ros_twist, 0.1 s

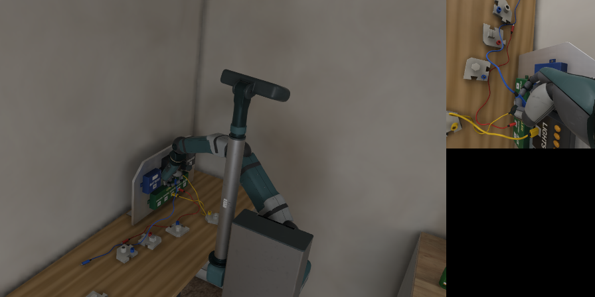R 302 614 1023, 55 -13 -82, -55 68 -48, 1, tips 20 35 106, 19 56 107, 6 45 62. Base. Camera -1124 -303 2020, 81 40 -42, 48 -87 11

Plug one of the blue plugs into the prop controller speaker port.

twist: {linear: {x: 0.019, y: -0.011, z: -0.194}, angular: {x: -0.34, y: -0.19, z: 1.01}}
gripper: {position: 0.000}
thumb: {thumb_x: 0.000, thumb_y: 0.000, thumb_z: 0.000}
index: {index_x: 0.000, index_y: 0.000, index_z: 0.000}
middle: {middle_x: 0.000, middle_y: 0.000, middle_z: 0.000}
cmd_vel: {linear: {x: 0.000, y: 0.000}, angular: {z: 0.00}}
